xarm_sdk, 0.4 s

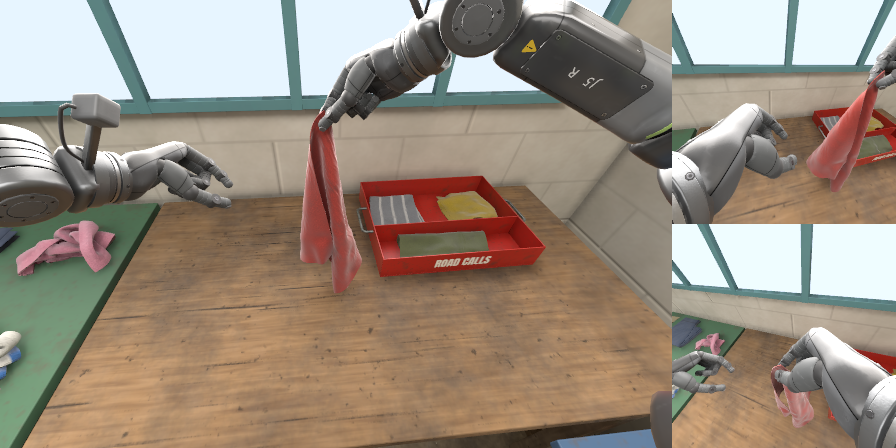R 506 -70 1218, -5 67 -74, 100 0 -7, 0, tips 15 40 124, 16 54 125, 7 45 63, -10 43 56, -22 42 51. L 486 97 1123, 10 -67 -73, -99 0 -13, 17, tips 15 -24 125, 15 -69 125, 6 -43 75, -10 -41 66, -22 -39 59. Base. Head -10 40. Camera 103 -15 1386, 72 -13 -68, -17 -99 1
right.set_servo_cartesian([506.3, -70.1, 1218.4, -174.5, -42.2, 86.2])
right.set_gripper_position(0)
right.move_thumb(14.6, 40.2, 124.2)
right.move_index(16.3, 54.2, 125.5)
right.move_middle(6.6, 44.8, 62.7)
right.move_ring(-10.5, 43.2, 55.7)
right.move_little(-22.0, 41.6, 51.1)
left.set_servo_cartesian([485.7, 96.6, 1123.5, -169.8, -41.8, -96.7])
left.set_gripper_position(149)
left.move_thumb(14.9, -24.4, 124.5)
left.move_index(14.9, -69.0, 125.5)
left.move_middle(6.4, -43.3, 74.6)
left.move_ring(-9.5, -40.8, 65.6)
left.move_little(-21.7, -39.0, 59.5)
base.move(0.0, 0.0, 0.0)
head.move(-9.9, 40.1)

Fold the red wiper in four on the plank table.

right.set_servo_cartesian([501.3, -68.8, 1221.0, -174.8, -42.1, 86.4])
right.move_thumb(17.3, 61.4, 115.5)
right.move_index(20.3, 33.7, 116.4)
right.move_middle(6.6, 44.8, 62.5)
right.move_ring(-10.7, 43.5, 55.5)
right.move_little(-21.2, 40.8, 51.8)
left.set_servo_cartesian([481.0, 97.9, 1125.5, -169.5, -41.8, -96.9])
left.set_gripper_position(152)
left.move_index(14.7, -69.0, 125.4)
left.move_middle(6.3, -44.2, 73.9)
left.move_little(-21.5, -39.1, 59.5)
base.move(27.3, 5.1, 4.1)
